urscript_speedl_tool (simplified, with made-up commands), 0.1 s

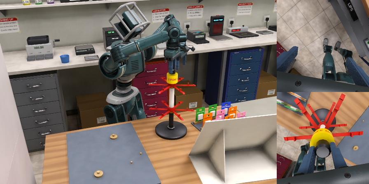R 169 509 1370, -1 100 0, -48 0 -88, 33. L 295 662 1869, 0 100 0, -53 0 -85, 110. Base. Camera 907, -1 42 91, 100 3 0

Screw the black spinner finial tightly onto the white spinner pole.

right: speedl(in_tool([0.000, 0.000, 0.000, 0.02, 0.01, 2.12]), a=5)
right: rq_move(254)
left: speedl(in_tool([0.000, 0.000, 0.000, 0.00, 0.00, 0.00]), a=5)
left: rq_move(0)
set_base([0.000, 0.000, 0.00])
